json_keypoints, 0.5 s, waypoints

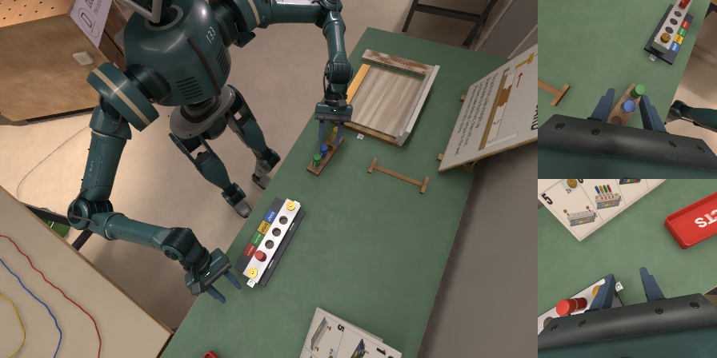R 547 -387 942, 64 -9 -77, -13 -99 0, 43. L 465 159 956, 32 -55 -77, -86 -51 0, 44. Base. Camera 695 -250 1663, -37 23 -90, 73 68 -13
{"right": {"points": [470.1, -377.2, 1034.0, 550.8, -356.0, 942.1, 542.5, -418.8, 942.2]}, "left": {"points": [426.9, 224.2, 1049.0, 437.6, 142.5, 956.1, 492.7, 174.8, 956.0]}, "base": [0.0, 0.0, 0.000]}

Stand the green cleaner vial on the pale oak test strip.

{"right": {"points": [475.2, -410.2, 1025.9, 556.8, -398.5, 932.9, 541.1, -460.6, 933.4]}, "left": {"points": [409.4, 188.3, 1047.5, 416.4, 106.3, 954.5, 472.9, 136.1, 954.4]}, "base": [0.2, 0.1, 0.000]}
